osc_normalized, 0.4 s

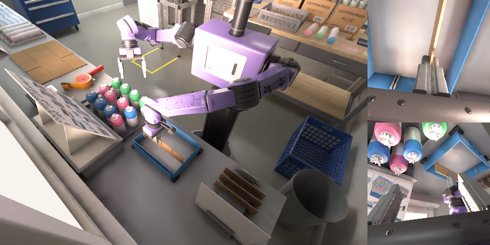R 374 -334 277, 37 37 -85, -71 70 0, 94. L 500 -92 94, 0 0 -100, 100 -6 0, 2. Base. Camera 829 268 808, -53 -35 -77, -59 81 5

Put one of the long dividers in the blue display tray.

[0.000, 0.000, 0.000, 0.000, 0.000, 0.000, -1.00, -0.001, -0.002, -0.038, 0.000, 0.000, 0.000, 1.00, 0.000, 0.000, 0.000]
